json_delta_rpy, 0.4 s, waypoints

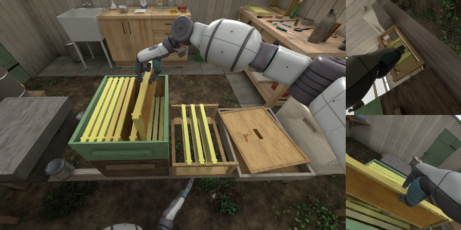R 739 122 1057, -3 23 -97, 3 97 23, 7, tips 22 39 152, 24 77 154, 9 56 78. L 421 18 581, 94 33 -3, -33 94 7, 35, tips 72 -128 92, 37 -177 120, 6 -190 126. Base. Head 0 49. Camera 203 0 1420, 66 0 -75, 0 -100 0

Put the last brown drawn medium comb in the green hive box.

{"right": {"position": {"x": 0.2, "y": 0.0, "z": -14.4}, "rotation": {"roll": 0.0, "pitch": -0.1, "yaw": 0.0}, "grip": 0.00, "thumb": {"thumb_x": 5.7, "thumb_y": 34.9, "thumb_z": -14.9}, "index": {"index_x": 6.0, "index_y": -33.1, "index_z": -14.1}, "middle": {"middle_x": 0.0, "middle_y": 0.0, "middle_z": -0.1}}, "left": {"position": {"x": -0.3, "y": -0.2, "z": 0.0}, "grip": 0.29, "middle": {"middle_x": 0.1, "middle_y": 0.0, "middle_z": -0.1}}, "base": {"forward": -0.1, "left": 0.0, "turn_left": 0.0}}
